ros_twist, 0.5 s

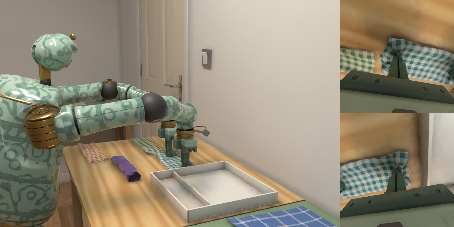R 639 -83 17, -1 -1 -100, 1 -100 1, 2. L 641 91 17, -1 0 -100, 1 -100 0, 2. Base. Camera 63 -1299 521, 38 90 -21, 92 -39 -1

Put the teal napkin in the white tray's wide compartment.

right_twist: {linear: {x: 0.001, y: -0.008, z: -0.007}, angular: {x: 0.00, y: 0.00, z: 0.00}}
right_gripper: {position: 0.014}
left_twist: {linear: {x: 0.000, y: 0.009, z: -0.005}, angular: {x: 0.00, y: 0.00, z: 0.00}}
left_gripper: {position: 0.013}
cmd_vel: {linear: {x: 0.000, y: 0.000}, angular: {z: 0.000}}
